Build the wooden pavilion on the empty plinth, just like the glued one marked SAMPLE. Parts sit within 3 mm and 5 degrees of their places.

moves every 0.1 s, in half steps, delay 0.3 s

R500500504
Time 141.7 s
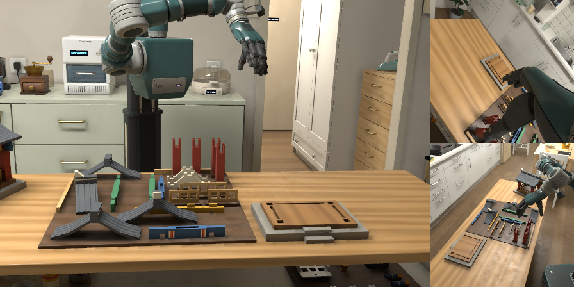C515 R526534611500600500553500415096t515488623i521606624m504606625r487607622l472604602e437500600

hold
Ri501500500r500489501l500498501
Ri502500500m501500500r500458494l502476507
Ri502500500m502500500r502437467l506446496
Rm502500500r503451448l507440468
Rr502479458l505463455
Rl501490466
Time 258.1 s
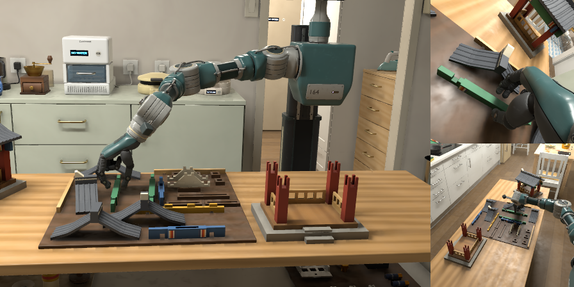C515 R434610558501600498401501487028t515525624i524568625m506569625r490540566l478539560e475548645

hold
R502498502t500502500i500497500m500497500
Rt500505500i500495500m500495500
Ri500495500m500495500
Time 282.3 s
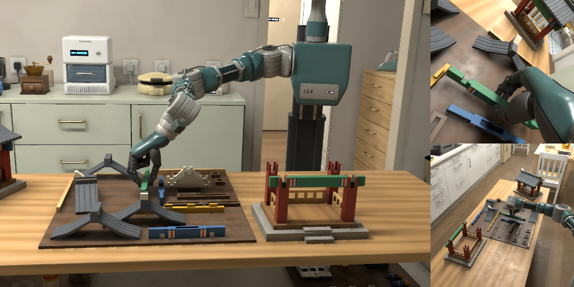C515 R455605557502600498401502488011t515534624i524561626m506560626r490540561l479540555e478553646

R554432491502466500500
R561442488502466500500
R565450488500464500500r500501499l500501499
R571456487500464500500
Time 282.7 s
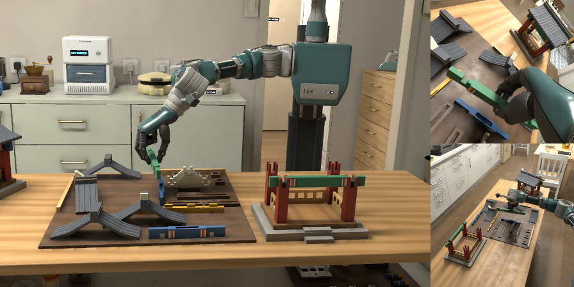C515 R462588555501600498404500470011t515534624i524560625m506560626r490541558l479540553e475547648

R577458487500466500500
R585458485500466502500r499501499l500501499e509486483
R591462484502466502500e513486479
R591466484502468500500e515488477
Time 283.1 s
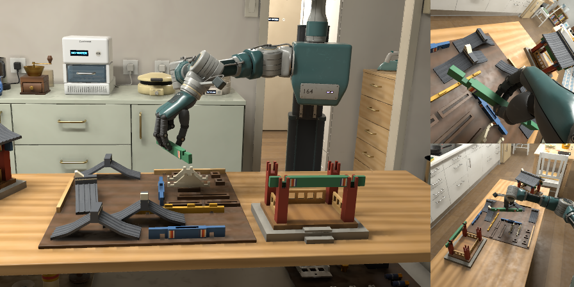C515 R475578553501600499415500447011t515534624i523561625m506560626r490542557l478541552e475544647

R587470484500472500500
R577474487500478500500
R565480490500484500500
R546486493500490500500
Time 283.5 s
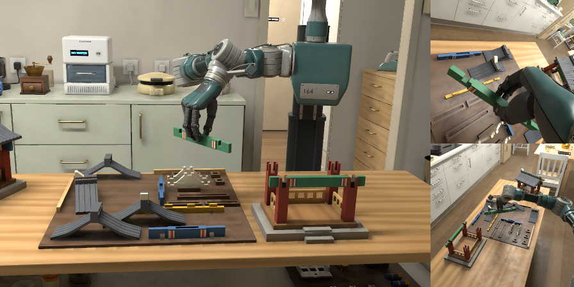C515 R492571550500600500429500430011t515534624i523561625m506560626r490543556l478542551e478541643

R522492497
hold
hold
hold
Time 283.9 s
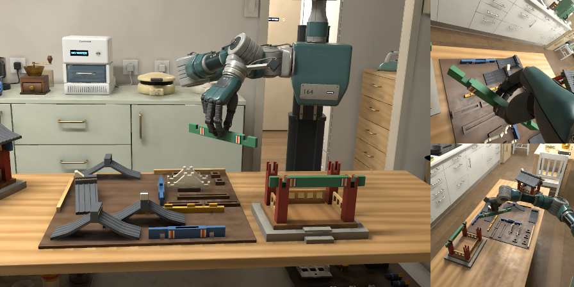C515 R506567547500600500438500421011t515534624i523561625m506560626r490543556l478542551e481540638

hold
Rt500515495
R502500504
hold
hold
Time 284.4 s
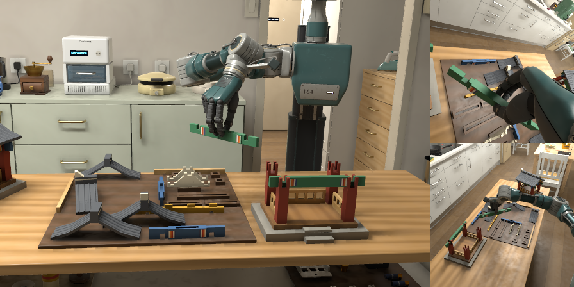C515 R506567547500600500438500421011t515534624i523561625m506560626r490543556l478542551e482540638

hold
R532498496500492500500
R561500490500484502500
R585502485498476502500
R595504484498472502500e526500472
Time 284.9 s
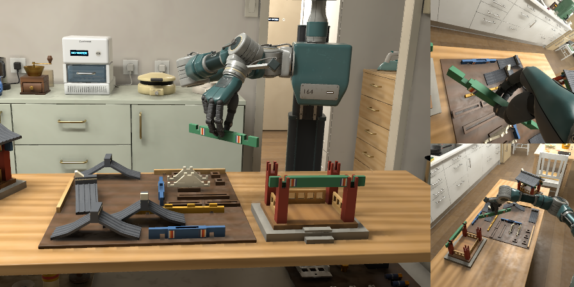C515 R506567547500600500438500421011t515534624i523561625m506560626r490543556l478542551e481540638

R595504484498468502500
R589504486498466502500
R581506487498464502500
R575506487498464502500
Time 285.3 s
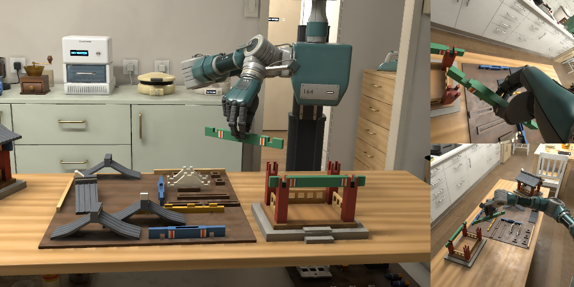C515 R521568544499600499451499413011t515534624i523561625m506560626r490543556l478542551e486541632

R571506489498466502500
R565506490498466500500
R560508490498466500500e517504487
R554508493498466500500e513500489
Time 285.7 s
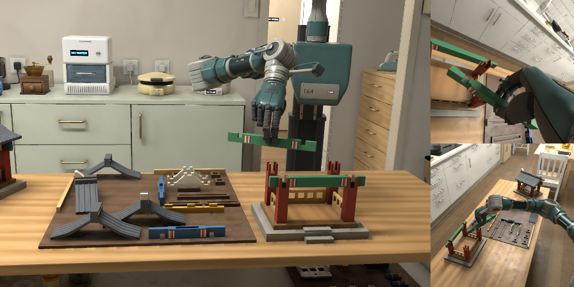C515 R538569541497600497475497403011t515534624i523561625m506560626r490543556l478542551e492542627

R548508493500470500500
R540510495500474500500
R528516496500480500500
R516522499500488500500
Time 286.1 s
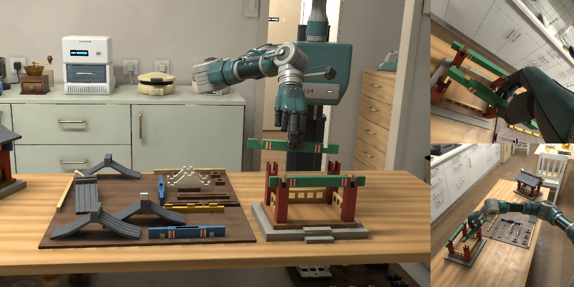C515 R551571538497600496500496400011t515534624i523561625m506560626r490543556l478542551e496543624

R508514501
hold
hold
hold
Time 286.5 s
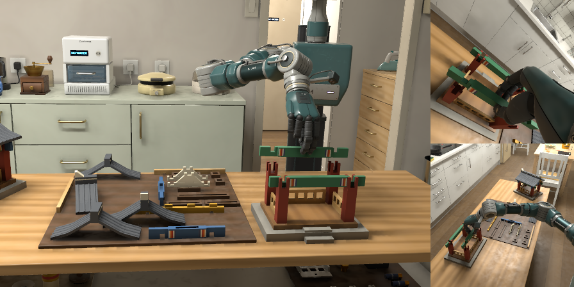C515 R557575537497600496515496401011t515534624i523561625m506560626r490543556l478542551e498544623

R502500502
R500504502500500498500
R500508502502500496500
R498510502502500496500
R500510502
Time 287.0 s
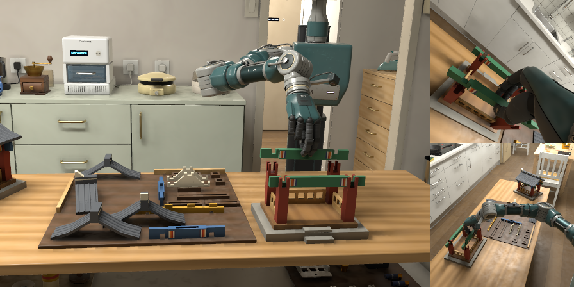C515 R557575537498600495515496401011t515534624i523561625m506560626r490543556l478542551e498545623

R502510504
R504510504
R502510502t500514496
R502510502
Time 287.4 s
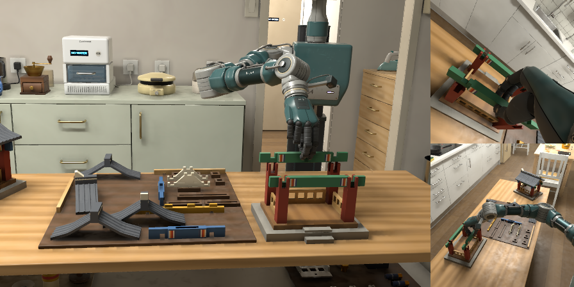C515 R557578537500600496515496401011t515534624i523561625m506560626r490543556l478542551e497546623

R502510502
R502510502
R502510502
R502510502
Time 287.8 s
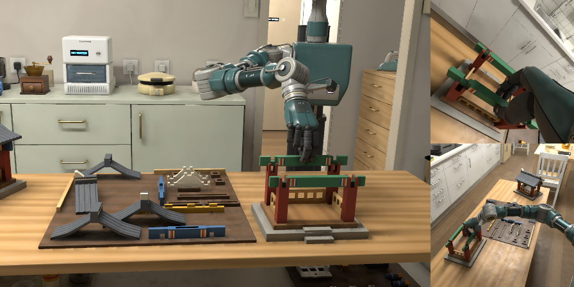C515 R557580537500600496515496401011t514534625i523560625m506560626r490543556l478542551e497548624

R504508502
R502508502
R502508504
hold
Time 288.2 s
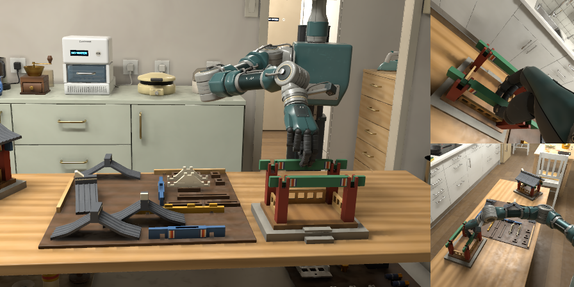C515 R557582537500600496515496401011t514534625i523560625m506560626r490543556l478542551e497549624

hold
hold
Rt500511497i500495499m500494498
Rt500504499i500498500m500498499
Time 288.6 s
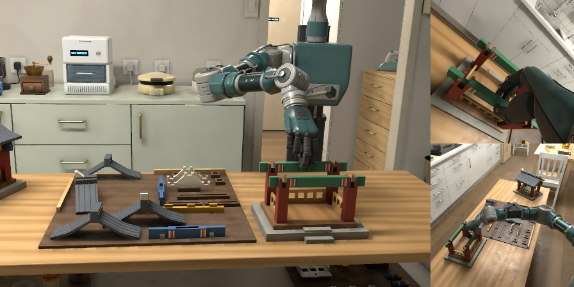C515 R557584537500600496515496401011t514534625i523560625m506560626r490543556l478542551e497550624

Rt500499500i500501500m500501500
Rt500499500m500501500
Rt500498500i500502500m500502500
Rt500498500i500503500m500502500
Rt500494500i500506500m500506500r500499501l500499501
Rt500493500i500506500m500506500r501497503l501497503
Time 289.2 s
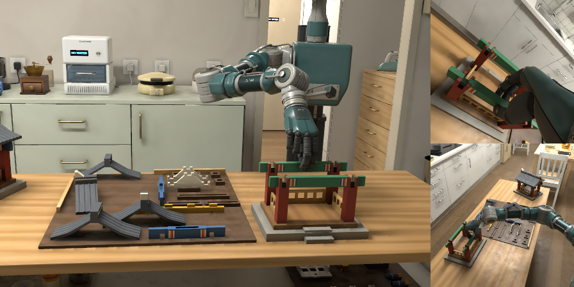C515 R557584537500600496515496401014t514532625i524562625m506561626r490543556l478542551e497550624

Rt501495500i500503500r500498506l500499503
Rl501499505
Rr500500503
Rr500500502l500500503
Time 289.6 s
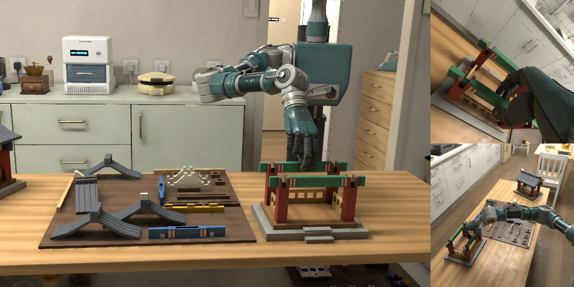C515 R557584537500600496515496401023t514528625i524566625m506566626r490542557l478542551e497550624

R502496502r500500502l500500502
R502480502r500500502
R498462500r500500502
R474452502502506500500r500500502l501500501
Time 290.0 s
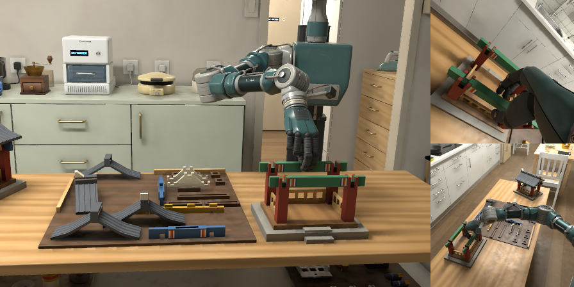C515 R557584537500600496515496401028t515525625i524568625m506569626r490540563l478540557e497550624

R446454501502512500500
R420462503502516500500e467476522
R406472504502518500500l500499501
R400480504502518500500
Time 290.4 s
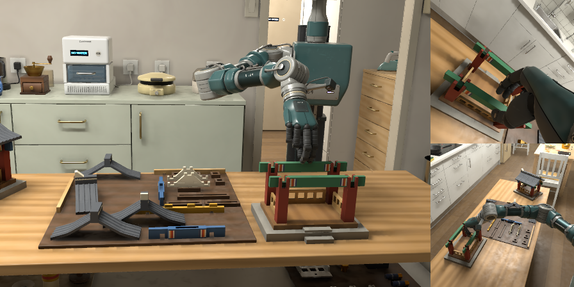C515 R555578537500600497514497401029t515525625i524568625m506569626r490540565l478540558e497547624

R402484504504514500500
R406486502502512500500
R416488503502510500500
R430492504
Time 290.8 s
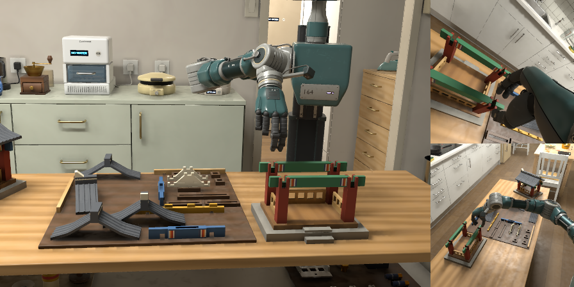C515 R536572538500600498501498400029t515525625i524568625m506569626r490540566l479539560e489543630

R444492504500504502500e485494517
R468496502e491492511
hold
hold
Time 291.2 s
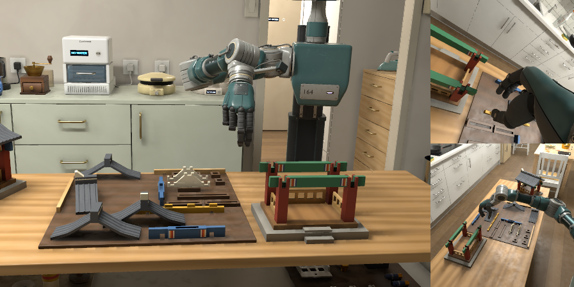C515 R517569538501600500494500400029t515525625i524568625m506569626r490540566l479539560e484542635

hold
hold
hold
B500496504
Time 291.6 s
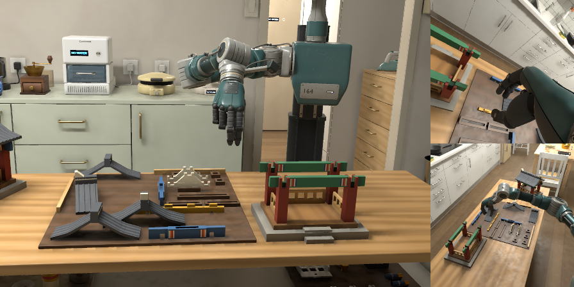C515 R513569538500600500493500400029t515525625i524568625m506569626r490540566l479539560e482541637

B500489512
B500480521
B500471528
B501464535
B502458541
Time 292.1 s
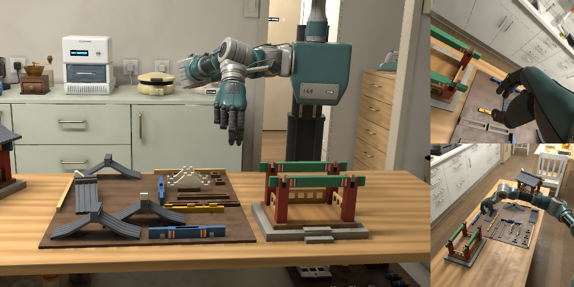C515 R514569537500600500495500400029t515525625i524568625m506569626r490540566l479539560e482541635

B502454546
B502451549
B502450550
B503449551
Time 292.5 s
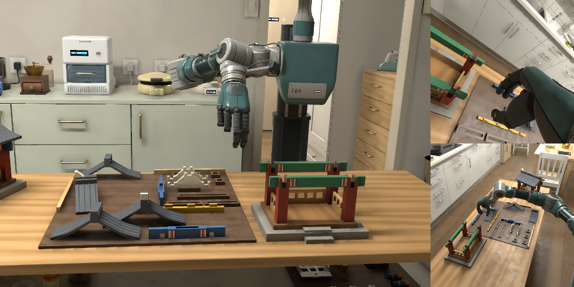C515 R516569531500600500504500400029t515525625i524568625m506569626r490540566l479539560e474541626

B503450550
B503453548
R502498502 B502457543
B501462538
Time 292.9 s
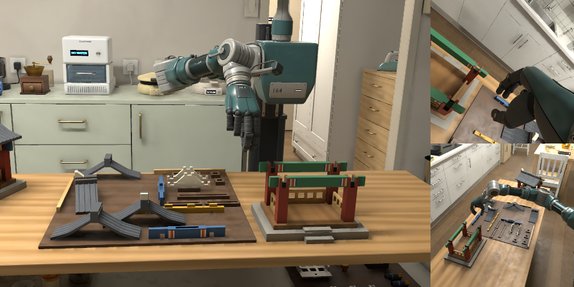C515 R521569523500600500519500402029t515525625i524568625m506569626r490540566l479539560e466541610

B501469532
B501476524
B500484516
B500492508
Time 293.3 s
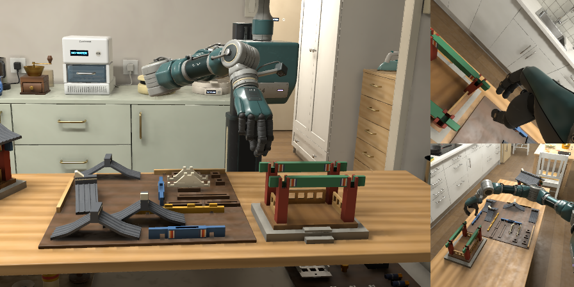C515 R526569515500600500532500405029t515525625i524568625m506569626r490540566l479539560e460541595

hold
hold
hold
hold
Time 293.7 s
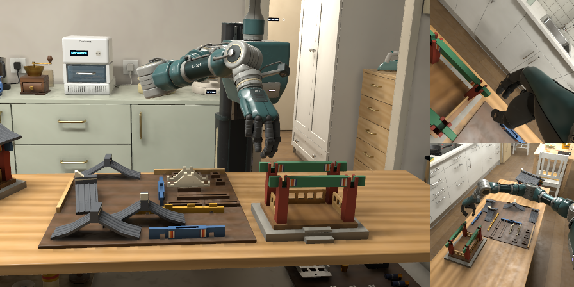C515 R529569513500600500537500407029t515525625i524568625m506569626r490540566l479539560e459541589

hold
hold
hold
R471506490500502500500
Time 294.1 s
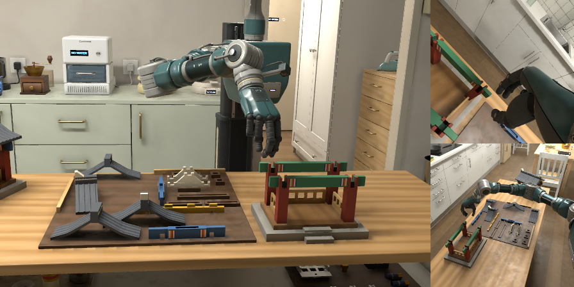C515 R529569513500600500537500407029t515525625i524568625m506569626r490540566l479539560e459541589

R440516478500506500500
R416528467500510500500
R410534464500512500500
R405540462500514500500
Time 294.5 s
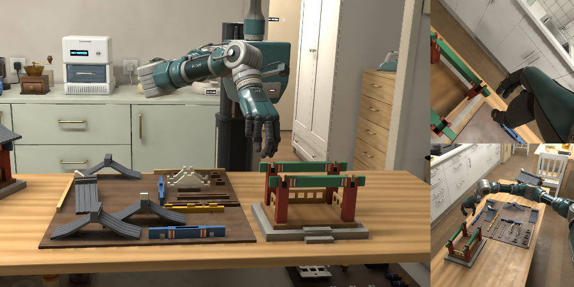C515 R527570512500600500536500407029t515525625i524568625m506569626r490540566l479539560e458541590

R408546464498514500500
R412556467498516500500e483510509
R420564469500516500500e491514509
R436568476500514500500
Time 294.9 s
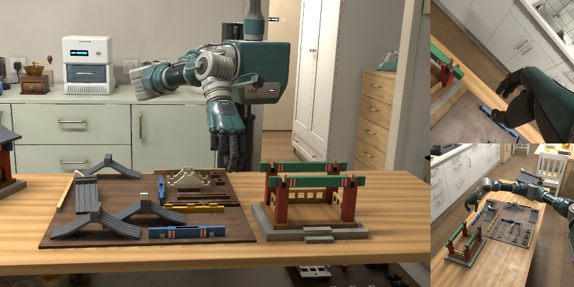C515 R508577504500600500528500404029t515525625i524568625m506569626r490540566l479539560e452544593

R457572485498512502500
R475564492498508502500
R490550497
R498528502
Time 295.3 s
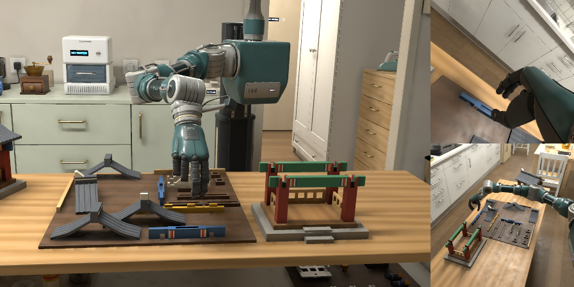C515 R492588497501600501519500402029t515525625i524568625m506569626r490540566l479539560e449548595

R500508504
hold
hold
hold
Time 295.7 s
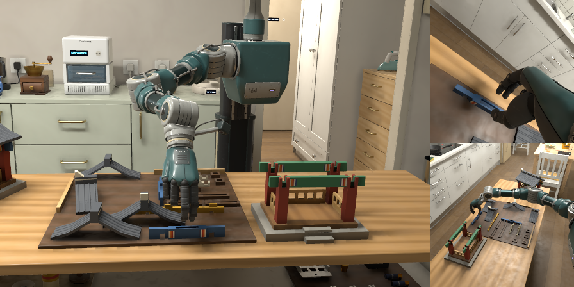C515 R487601495500600500514500401029t515525625i524568625m506569626r490540566l479539560e450552596

hold
R502522506500502498500
R504544508
R502550506
R502536504
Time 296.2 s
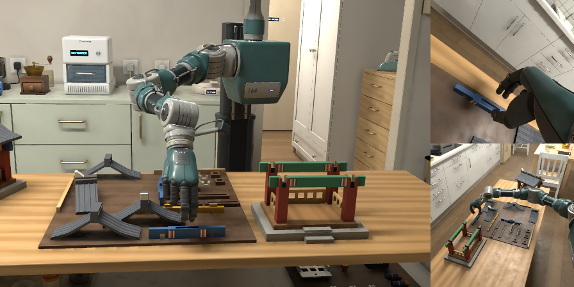C515 R487602495500600500514500401029t515525625i524568625m506569626r490540566l479539560e450552596

R502520504
hold
hold
hold
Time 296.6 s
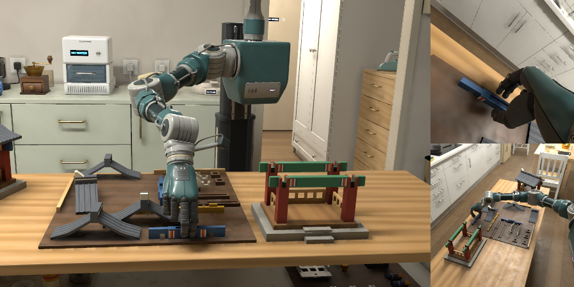C515 R488611496501600500513500401029t515525625i524568625m506569626r490540566l479539560e450555596

hold
hold
R500496502
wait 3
Rt500507499i500495500m500494499
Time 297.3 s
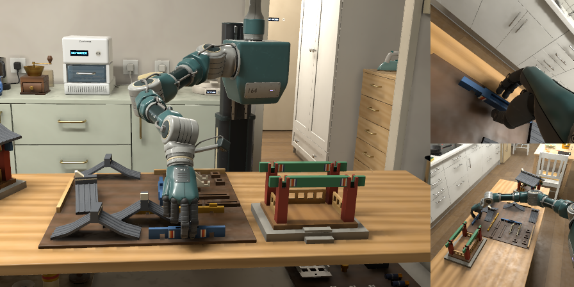C515 R488611495501600500513500401029t515525625i524568625m506569626r490540566l479539560e450556596

hold
Rt500506500i500495500m500494500
Rt500503500i500495500m500495500
Rt500503500i500495500m500495500
Rt500504500i500495500m500499500
Rt500501500i500499500m500499500
